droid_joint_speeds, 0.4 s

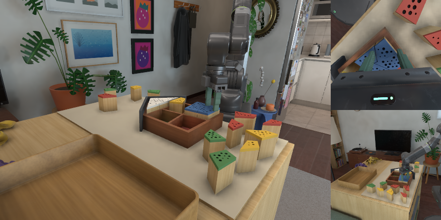R joints -4 23 98 0 59 -122, 470 -32 105, 0 0 -100, 81 59 0, 55. Torso joints 433. Base. Camera 1226 74 354, -87 -34 -35, -37 93 2

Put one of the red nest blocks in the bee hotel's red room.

[-0.11, -0.04, -0.04, 0.00, 0.08, 0.17, 0.53, 0.000, 0.000, 0.000, 0.000]
